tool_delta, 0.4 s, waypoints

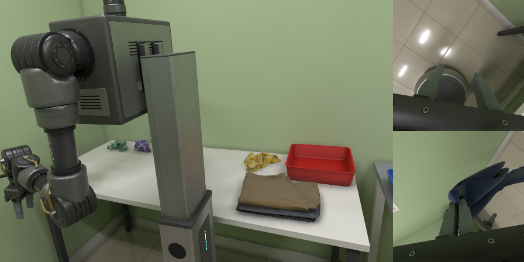R -586 208 1174, -77 58 -29, 54 82 20, 4. L -647 504 834, -19 98 8, 1 -8 100, 50. Base. Camera 636, -2 30 95, 100 8 0

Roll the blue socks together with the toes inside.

R501501499500500500498 L500501500 B500500423
